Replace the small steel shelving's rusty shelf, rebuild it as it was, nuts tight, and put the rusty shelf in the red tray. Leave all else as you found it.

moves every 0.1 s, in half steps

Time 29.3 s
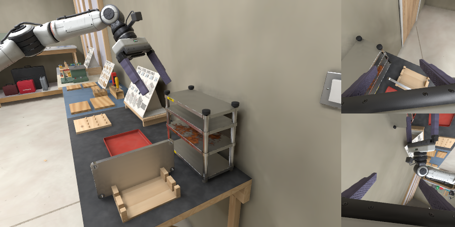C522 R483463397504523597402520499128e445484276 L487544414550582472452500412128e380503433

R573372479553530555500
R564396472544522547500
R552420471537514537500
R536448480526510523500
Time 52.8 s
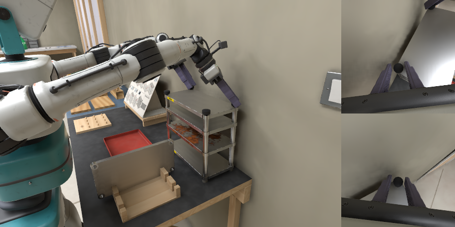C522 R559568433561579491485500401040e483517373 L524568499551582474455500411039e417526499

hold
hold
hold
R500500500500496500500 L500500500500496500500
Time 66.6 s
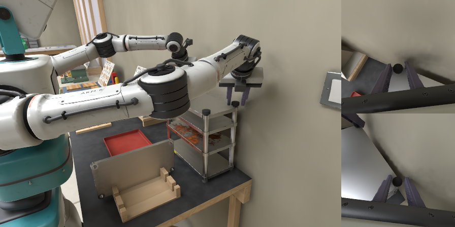C522 R558568435518579559596500471039e496526341 L523568501532582547583500444039e427512483

R500498500500566500500 L501500496500568500500
R504500499500570500500 L503500497498572501500
R505500496500574500500e486452523 L503502497498574501500e445518559
R503500497501578502500 L501502496498576501500
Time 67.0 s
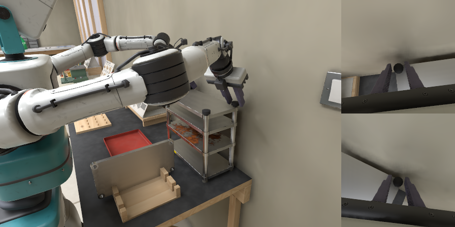C522 R559568435545579541568499427039e494517340 L524568500552582524541500409039e414514498

R503500495501580502500 L501500496500578500500
R503500495500578500500 L501500497499576498500
R503500495500574500500e468488598 L501502496500574500500
R501500496500570500500 L501500496502570499500
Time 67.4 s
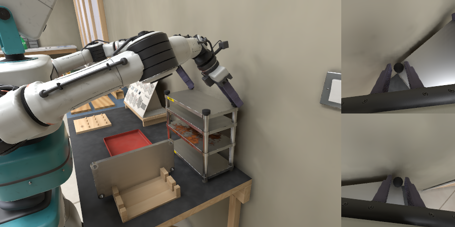C522 R559568434560579510516500401039e489512358 L523568500556582491485499401039e411523503

R499498496500564500461 L501498496502564499461
R497502499500540500500 L499500498500540500500
L499502498500514500500
hold
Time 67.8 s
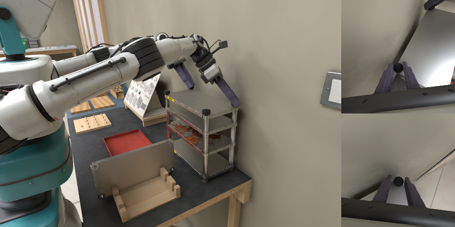C522 R559568433560579490484500401033e483516373 L523568499551582473455499411029e417526499

hold
R500500500
R502500499500494500500 L501500502500496500500
R503500501500470500500 L501500504502470499500
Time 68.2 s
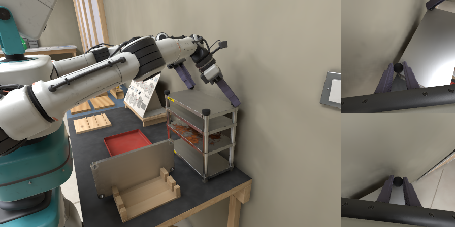C522 R559568433561579492487500401028e483515372 L523568499551582474456499410028e417526499

R501500504500446500500 L501500504502444499500
R501500504500432500500e538484394 L502500506500432500500
R499500504500424500500 L502500506500426500500
R499500504500422500500 L500500506500422500500
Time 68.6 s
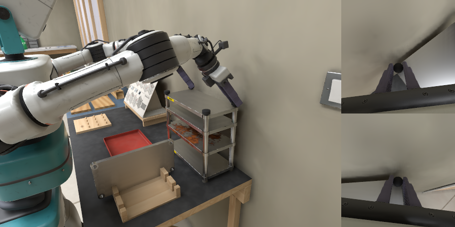C522 R559568434558579521534500406028e491513350 L524568500558582502504500400028e410521503

R497500505500420500500 L499502504500420500500
R497500505500420500500 L497502505501420502500
R497500503500422500500 L497502505498422501500
R497500503500426500500e507536496 L497502505498426501500
